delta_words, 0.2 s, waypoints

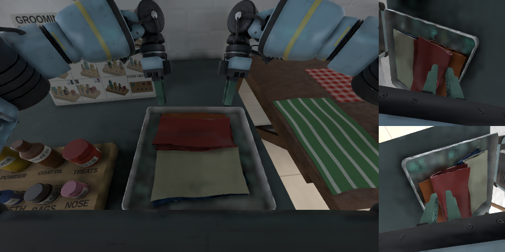R 124 289 309, -10 85 -52, -1 -53 -85, 17. L -89 289 311, 10 85 -51, -1 52 86, 17. Base. Head 0 54. Camera 387, 0 81 58, 100 0 0

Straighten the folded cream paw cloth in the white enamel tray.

R left 1 up 3 near 8 tipaway 2 close 6 L up 7 near 3 tipaway 1 open 40 B500500500
